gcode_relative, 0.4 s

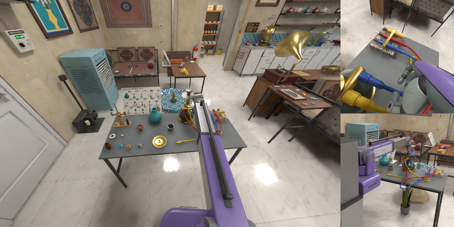R 828 -18 182, 24 38 -89, 8 -92 -38, 6, tips 17 30 104, 18 66 105, 6 36 87, -9 31 78, -18 32 70. Base. Camera 41 175 858, 76 4 -65, 5 -100 0

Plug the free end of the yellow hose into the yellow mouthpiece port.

G91 G1 X-58.9 Y12.1 Z-1.0 A-3.2 B-0.5 C15.9 S6.3
